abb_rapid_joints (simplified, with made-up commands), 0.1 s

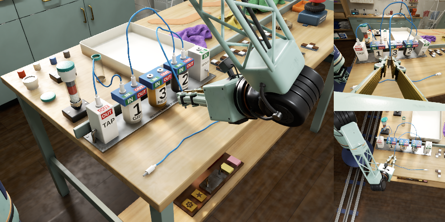R joints 51 50 94 41 86 31, 606 -366 165, 16 86 -49, 97 -23 -8, 12. Torso joints 102. Camera 98 -810 641, 55 57 -61, 69 -72 -5
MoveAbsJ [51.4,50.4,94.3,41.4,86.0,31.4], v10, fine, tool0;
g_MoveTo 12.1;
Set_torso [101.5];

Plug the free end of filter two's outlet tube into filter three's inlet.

MoveAbsJ [52.0,56.1,92.1,47.2,98.4,25.9], v300, fine, tool0;
g_MoveTo 0.4;
